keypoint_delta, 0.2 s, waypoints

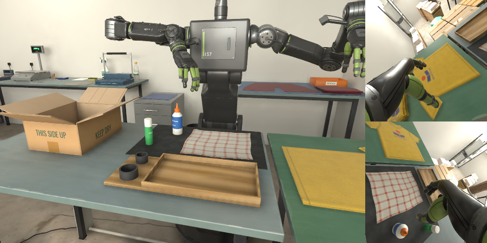R 26 147 918, -1 100 0, 44 1 -90, 63, tips 15 8 124, 24 86 126, 6 86 125, -10 40 66, -21 39 59. L 565 82 789, 0 100 0, 24 0 97, 96, tips 15 12 123, 23 -106 124, 6 -106 125, -10 -40 67, -22 -39 60. Base. Camera 373, 0 31 95, 100 1 0

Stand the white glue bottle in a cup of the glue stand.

R477517522487501497516500504t500499500m500500500r500500500l500500500 L500500500500500500500499500t500500500i499500500m500500500r500500500l500500500 B500500500
